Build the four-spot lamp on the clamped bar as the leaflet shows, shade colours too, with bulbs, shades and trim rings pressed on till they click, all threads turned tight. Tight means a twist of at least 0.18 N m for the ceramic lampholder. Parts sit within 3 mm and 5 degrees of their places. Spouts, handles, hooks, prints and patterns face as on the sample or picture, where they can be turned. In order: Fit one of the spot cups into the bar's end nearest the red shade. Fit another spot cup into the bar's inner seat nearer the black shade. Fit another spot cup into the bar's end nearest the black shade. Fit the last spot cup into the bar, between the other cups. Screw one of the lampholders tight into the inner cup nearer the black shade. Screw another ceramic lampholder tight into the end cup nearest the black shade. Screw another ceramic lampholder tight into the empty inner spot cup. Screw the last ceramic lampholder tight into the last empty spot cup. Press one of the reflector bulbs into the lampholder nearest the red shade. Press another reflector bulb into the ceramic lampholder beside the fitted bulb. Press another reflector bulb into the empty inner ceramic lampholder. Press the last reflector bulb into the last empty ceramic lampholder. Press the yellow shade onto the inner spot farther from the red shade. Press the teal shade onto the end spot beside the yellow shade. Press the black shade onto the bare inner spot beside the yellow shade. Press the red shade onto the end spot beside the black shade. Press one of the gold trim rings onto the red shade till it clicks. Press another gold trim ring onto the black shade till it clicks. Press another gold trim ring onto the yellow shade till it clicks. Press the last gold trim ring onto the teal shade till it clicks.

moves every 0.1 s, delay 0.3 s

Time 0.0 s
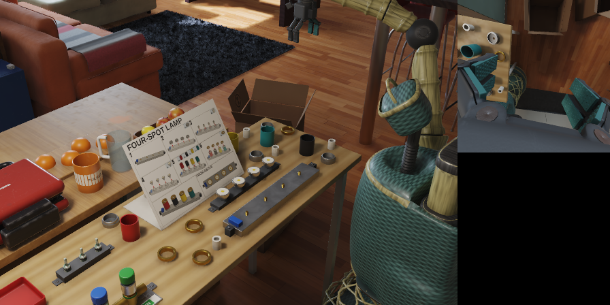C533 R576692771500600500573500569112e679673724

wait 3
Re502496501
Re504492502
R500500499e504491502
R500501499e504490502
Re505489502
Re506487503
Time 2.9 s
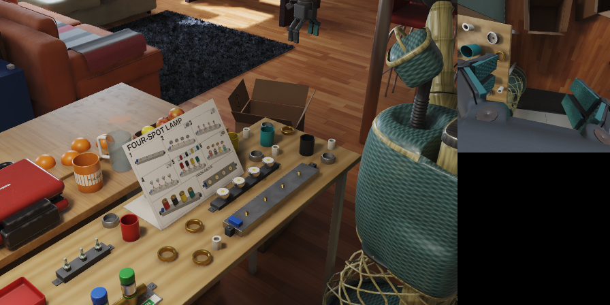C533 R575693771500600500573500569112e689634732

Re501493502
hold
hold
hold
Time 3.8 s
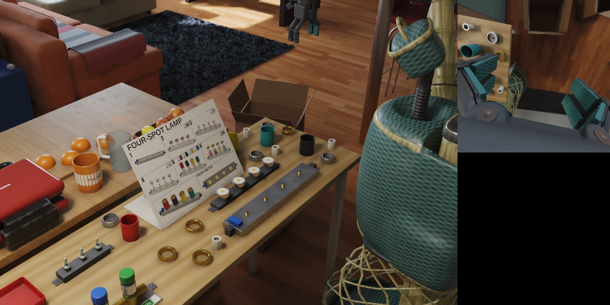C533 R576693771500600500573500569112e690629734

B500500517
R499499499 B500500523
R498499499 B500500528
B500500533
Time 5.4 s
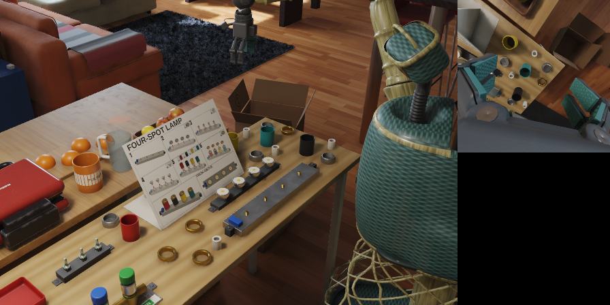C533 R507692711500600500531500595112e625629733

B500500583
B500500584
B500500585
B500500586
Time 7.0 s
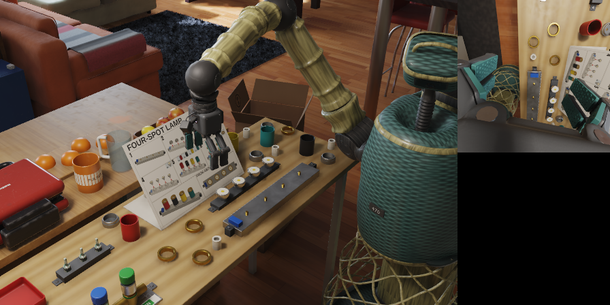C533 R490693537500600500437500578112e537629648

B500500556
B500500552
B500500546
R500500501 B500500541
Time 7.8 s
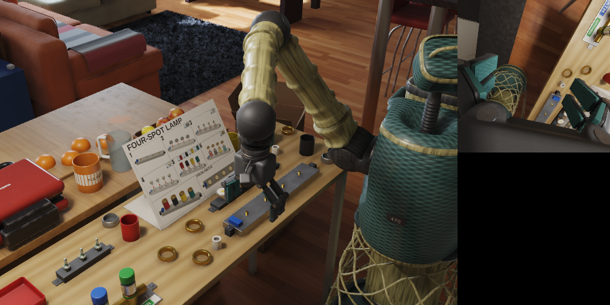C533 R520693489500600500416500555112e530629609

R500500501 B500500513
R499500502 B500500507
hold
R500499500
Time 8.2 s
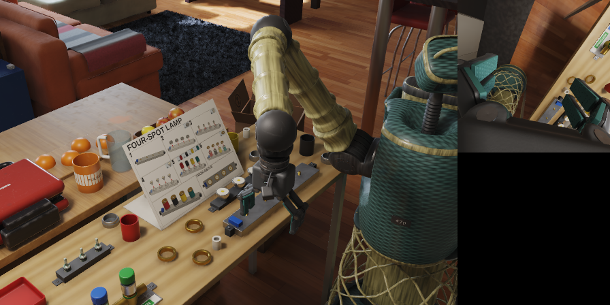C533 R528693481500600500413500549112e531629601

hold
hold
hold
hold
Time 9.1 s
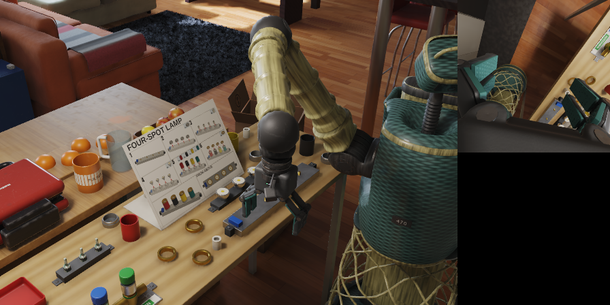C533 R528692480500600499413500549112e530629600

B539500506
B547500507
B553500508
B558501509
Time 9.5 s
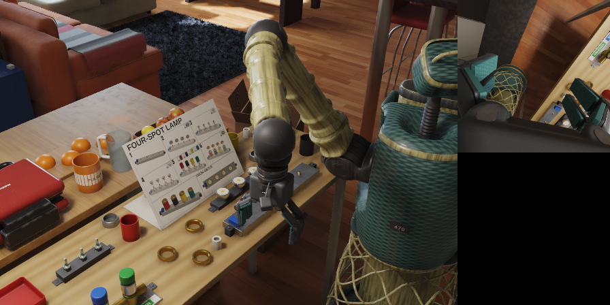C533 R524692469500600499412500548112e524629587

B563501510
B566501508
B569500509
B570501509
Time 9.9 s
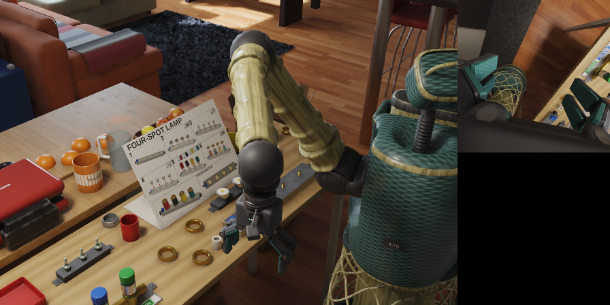C533 R516692444500600499411500546112e512629561

B571501511
B570501510
B568501509
B565500509
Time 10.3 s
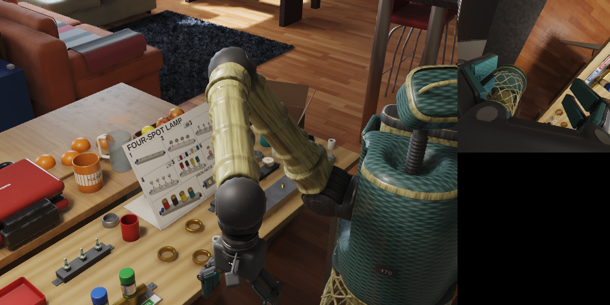C533 R507692414500600499410501543112e499629530

B561500508
B557500509
B551500508
B545500507
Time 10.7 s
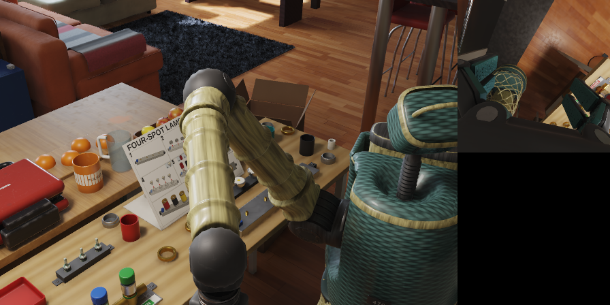C533 R498693384500600500409500541112e488629501

B537500506
B530500505
B522500504
B513500502
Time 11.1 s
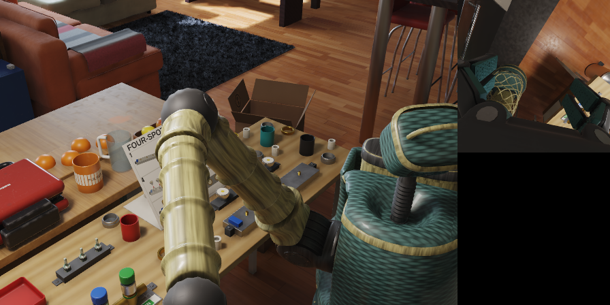C533 R493693362500600500408500539112e480629480

hold
B501500497
B500500491
B499500484
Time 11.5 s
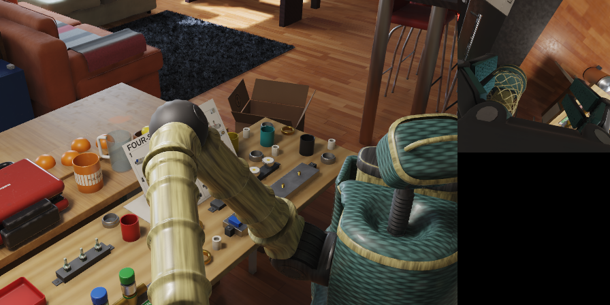C533 R491693353500600500407500538112e478629473

B499500479
R500499502 B500500473
B500500468
B500500462
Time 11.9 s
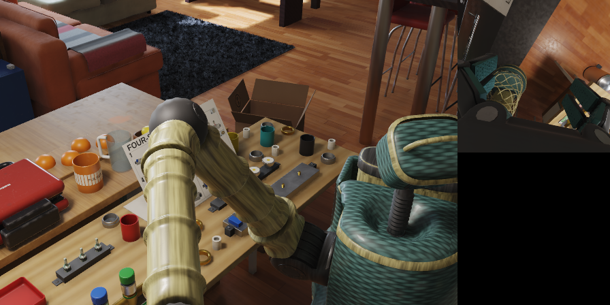C533 R486693357500600500409500541112e477629478

B500500457
R500499501 B500500452
B500500447
B500500442
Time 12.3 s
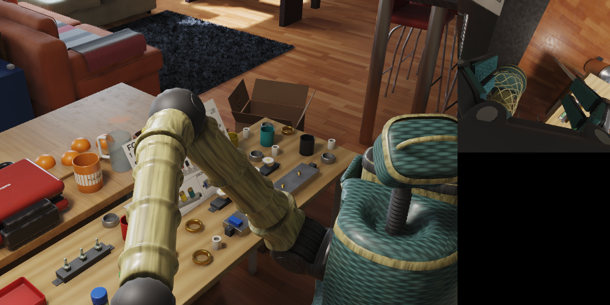C533 R472693370500600500413500550112e476629493

R500499501 B500500438
B500500435
B500500431
B500500427
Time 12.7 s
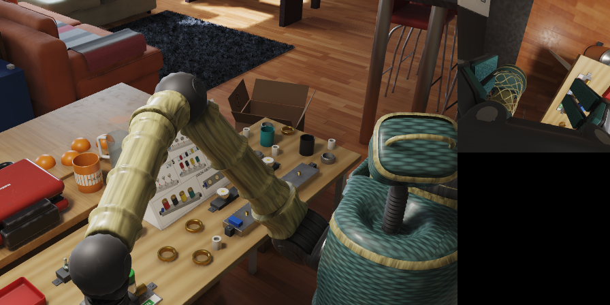C533 R453693394500600500423500564112e477629515

B500500424
R501500501 B500500422
B500500420
B500500418
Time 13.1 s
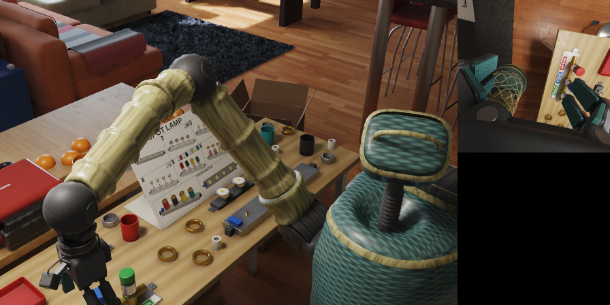C533 R435693429500600500438500579112e484629542

B500500416
R500499500 B500500415
B500500414
B500500414
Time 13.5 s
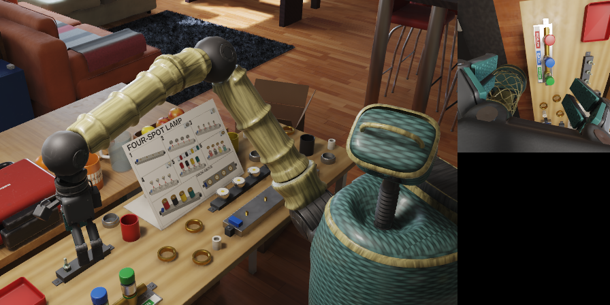C533 R423693472500600499459500591112e499629571

B500500415
B499500415
B499500415
B500500417
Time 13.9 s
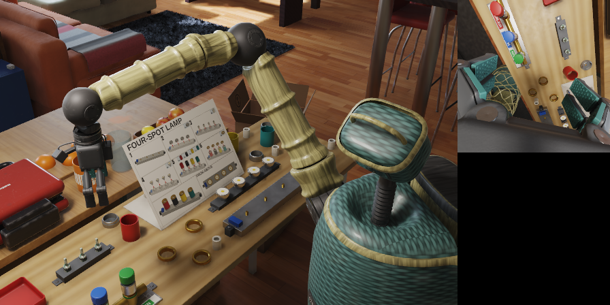C533 R423693520500600499484501599112e521629596

B501500420
B500500422
B500500425
B500500427
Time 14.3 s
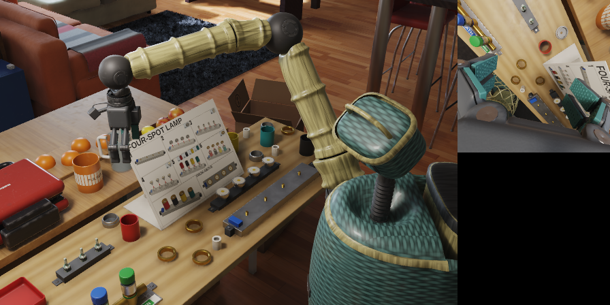C533 R435692565500600499509501600112e549629613

B500500430
R500500499 B500500435
B500500438
B500500443
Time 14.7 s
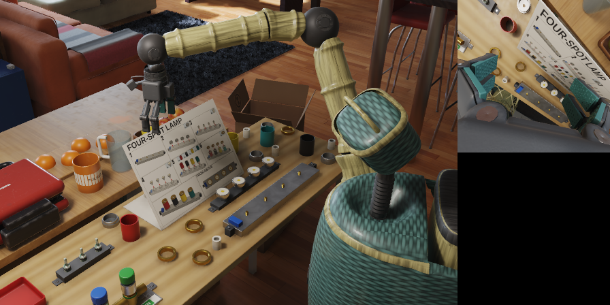C533 R454692602500600500532501595112e576629623

R499500499 B500500447
B500500452
B500500457
B500500462
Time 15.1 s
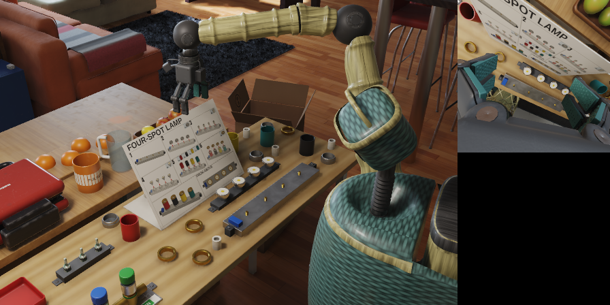C533 R476692627499600500548501588112e598629626

R499499499 B500500468
B500500473
R499500498 B500500479
B500500485
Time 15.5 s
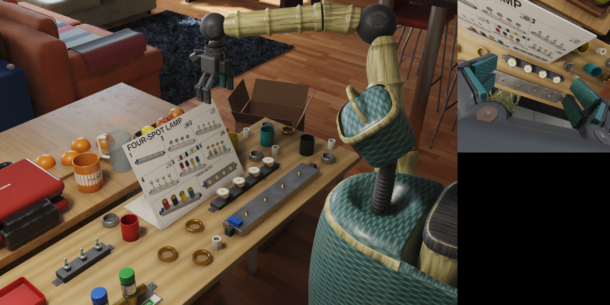C533 R493693642499600500559501581112e613629625

R499500499 B500500491
hold
hold
hold
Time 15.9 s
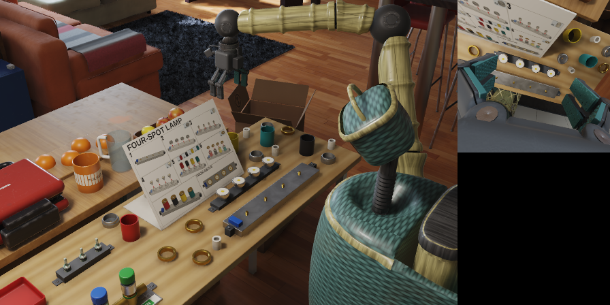C533 R501692648499600500564501577112e620629625

hold
R491500492
R481501483
R471502474
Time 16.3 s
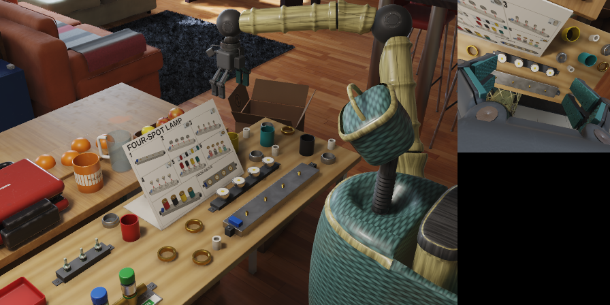C533 R502693648500600500564500577112e619629625

R466503468500500499463e469496488
R463504465e465497487
R460504464e464498485
R460503463e463499484
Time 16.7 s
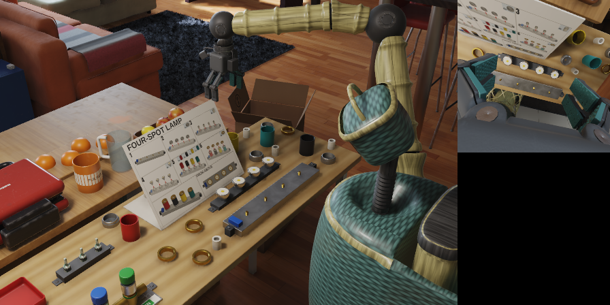C533 R493693640500600500564500577112e609627620

R460502463e463500482
R460503464500500501500e463501482
R460503464e463503481
R460503464e463505481
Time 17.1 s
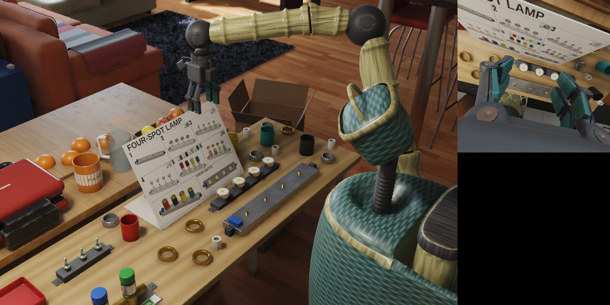C533 R476695624501600500564499577075e592627613

R460503463e462506480
R460504464e462507479
R460504463e462509478
R460504464e462512478
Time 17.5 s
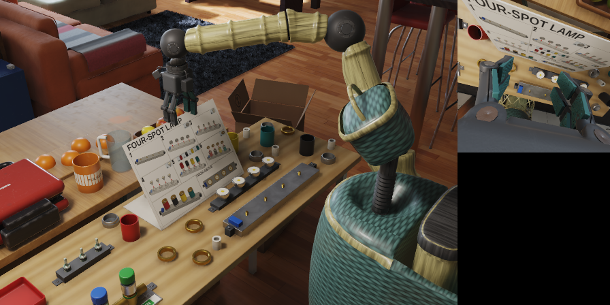C533 R458696608501600500564499577075e576629604

R460505464e461514478
R459508465e461516478
R459511466e461519478
R460516468
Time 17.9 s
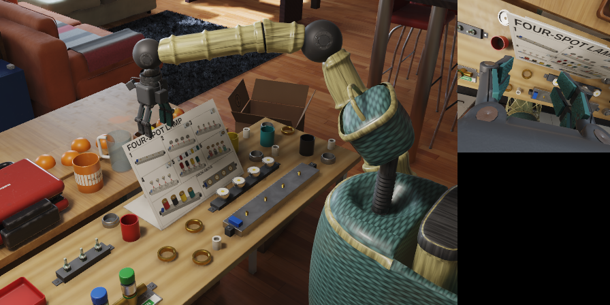C533 R441698592501600500564499577075e558634593

R461520470
R463526474
R466532480
R472539488
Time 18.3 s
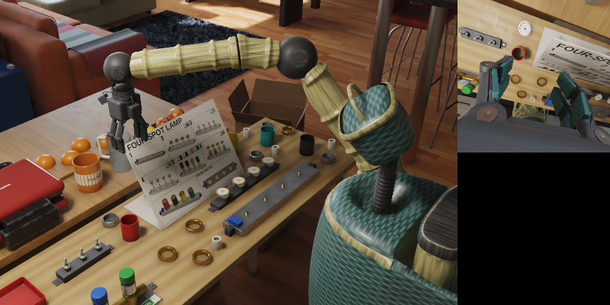C533 R423703578501600500564499577075e541643583

R478545496e478525500
R486549505e485522508
R491551511e489518511
R495552514e491517512
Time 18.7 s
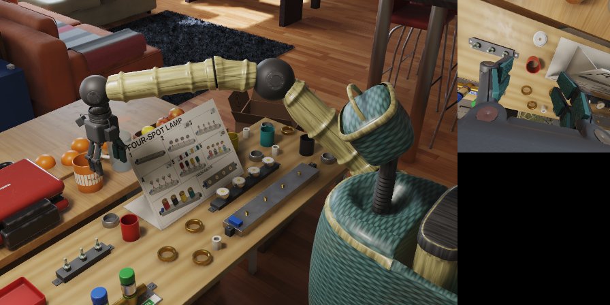C533 R410718570501600500564500577075e528656579

R496551514e491517512
R496550513e491518511
R496546511e491517509
R498538507e493515507
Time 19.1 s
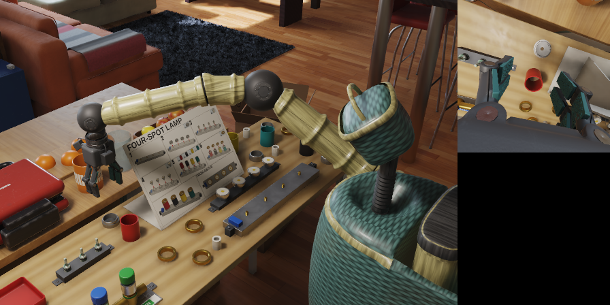C533 R406741574501600500564500577075e523664583

R499530504
R500520503
R500511502
R501505500
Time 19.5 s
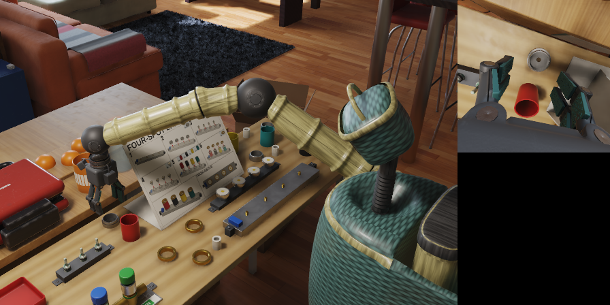C533 R404759578500600500564500577075e519671586

hold
R500500499
hold
R500501500
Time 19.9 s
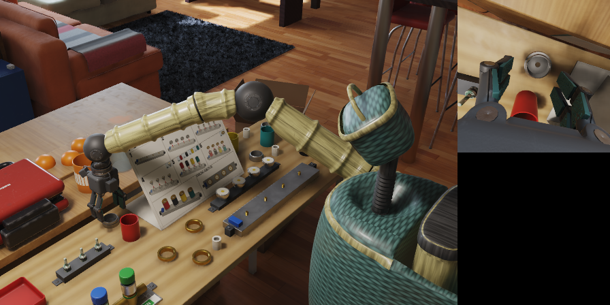C533 R404764579500600500564500577075e519672587

R499507505
R497515508
R497521507
R499521503
R500517501
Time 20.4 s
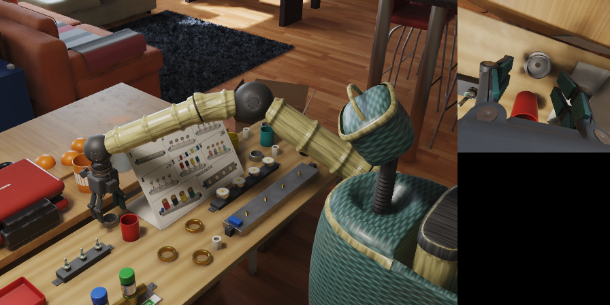C533 R404766580500600500564500577075e518674588

R500512500
R500506500
hold
hold
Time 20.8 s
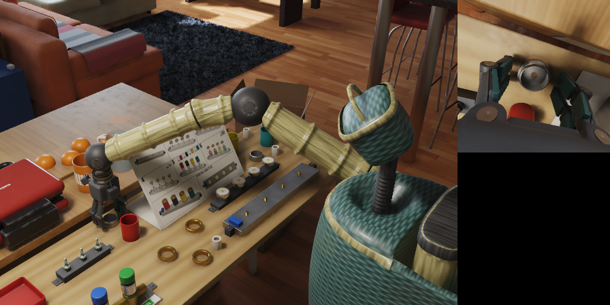C533 R403774581500600500564500577075e516678588

R500499500500500500460
R500500500500500500460
R500500500500500500460
R500500500500500500460
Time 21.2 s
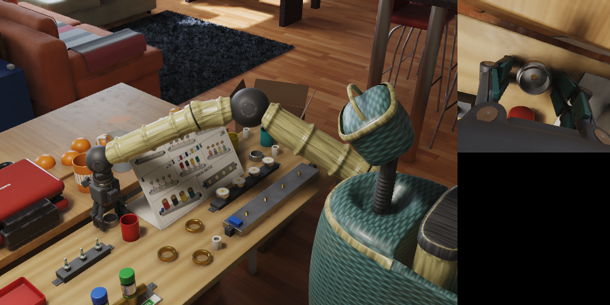C533 R403775581500600500564500577075e516678588

R500500500500500500490
R500500500500500500490
R500500500500500500490
hold
